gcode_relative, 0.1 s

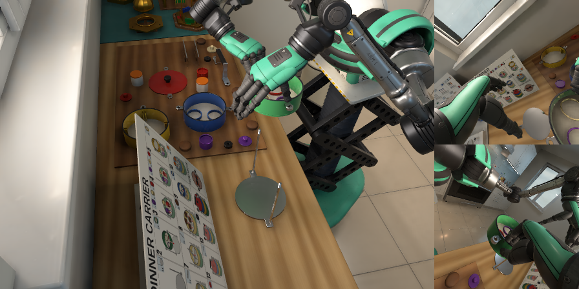R 439 154 237, -19 30 -94, -54 77 35, 0, tips 16 38 124, 22 52 126, 4 51 124, -12 52 122, -27 63 109. L 504 333 316, 0 0 -100, -100 0 0, 96, tips 15 12 123, 21 -106 124, 4 -106 125, -13 -107 122, -28 -104 102. Base. Camera 775 840 802, -22 -64 -74, -95 30 2

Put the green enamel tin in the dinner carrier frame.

T1 G91 G1 X-0.1 Y0.3 Z-0.2
M100 (base) 6.2 28.3 -0.8
